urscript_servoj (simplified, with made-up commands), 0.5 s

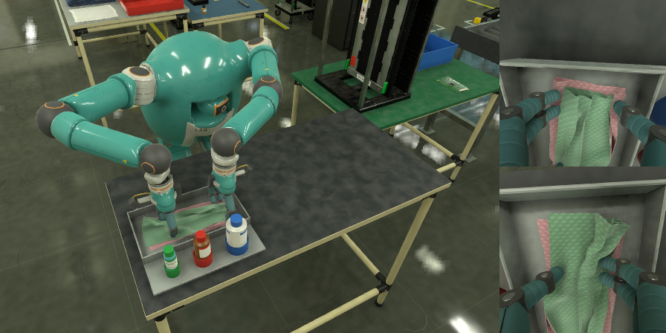R joints 116 86 -82 99 102 -86 -136, 527 -328 30, -2 0 -100, -100 9 2, 47, tips 0 -34 145, 12 30 146, -12 29 146. L joints 130 5 -74 36 -84 91 54, 549 -176 31, -5 -7 -100, 99 -9 -4, 69, tips 0 49 145, 12 -37 147, -12 -37 147. Torso joints 322. Base. Camera 1188 -483 798, -64 40 -66, 52 85 1
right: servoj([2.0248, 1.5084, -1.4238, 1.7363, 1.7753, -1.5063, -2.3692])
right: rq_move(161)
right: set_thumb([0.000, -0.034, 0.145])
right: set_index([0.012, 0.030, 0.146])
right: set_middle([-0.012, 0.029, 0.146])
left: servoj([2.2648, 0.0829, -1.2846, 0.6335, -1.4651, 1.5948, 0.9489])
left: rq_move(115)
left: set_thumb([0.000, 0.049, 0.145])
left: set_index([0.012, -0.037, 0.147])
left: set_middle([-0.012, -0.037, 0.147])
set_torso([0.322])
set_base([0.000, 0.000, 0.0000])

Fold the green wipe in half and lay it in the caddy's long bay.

right: servoj([2.0193, 1.5147, -1.4240, 1.7507, 1.7739, -1.4985, -2.3622])
right: rq_move(210)
right: set_thumb([0.000, -0.021, 0.143])
right: set_index([0.012, 0.018, 0.145])
right: set_middle([-0.012, 0.018, 0.145])
left: servoj([2.2590, 0.0870, -1.2858, 0.6415, -1.4651, 1.5933, 0.9501])
left: rq_move(180)
left: set_thumb([0.000, 0.030, 0.144])
left: set_index([0.012, -0.024, 0.145])
left: set_middle([-0.012, -0.024, 0.145])
set_base([0.000, 0.000, 0.0005])
